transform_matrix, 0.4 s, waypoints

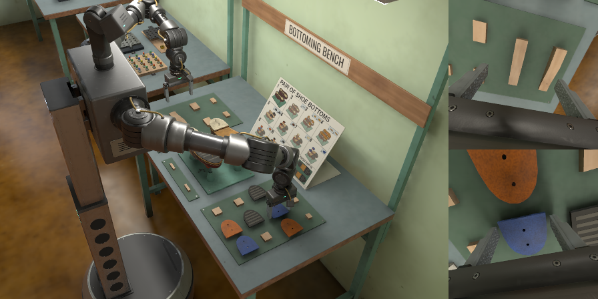R 530 -409 19, 0 0 -100, -100 -1 0, 82. L 401 268 191, 0 0 -100, -100 -4 0, 108. Base. Camera -173 -1308 1315, 34 67 -66, 89 -46 0
right matrix: 0.011 -1.000 0.002 0.530 -1.000 -0.011 0.003 -0.409 -0.003 -0.002 -1.000 0.019; gripper: 0.082
left matrix: 0.045 -0.999 0.000 0.401 -0.999 -0.045 0.002 0.268 -0.002 0.000 -1.000 0.191; gripper: 0.108
base: 0.000 0.000 0.000

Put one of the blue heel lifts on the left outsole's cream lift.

right matrix: 0.010 -1.000 0.002 0.532 -1.000 -0.010 0.003 -0.405 -0.003 -0.002 -1.000 0.023; gripper: 0.069
